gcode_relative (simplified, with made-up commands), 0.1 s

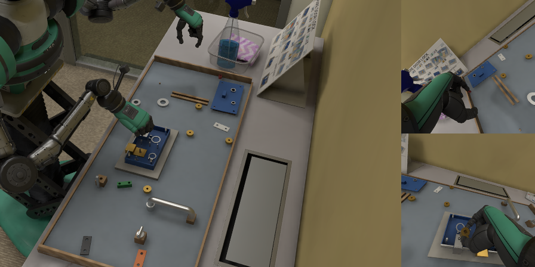R 406 19 838, 8 34 -94, 97 -24 0, 9, tips 15 28 124, 15 60 125, 7 45 62, -10 43 56, -22 42 51. L 441 377 950, 0 0 -100, -100 0 0, 28, tips 15 -17 124, 15 -76 125, 6 -43 74, -9 -40 66, -21 -39 59. Base. Camera 766 -883 1838, -13 68 -72, 96 27 8

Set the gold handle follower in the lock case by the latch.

T1 G91 G1 X6.9 Y1.8 Z-0.8 A0.0 B0.2 C-6.5 S0.0
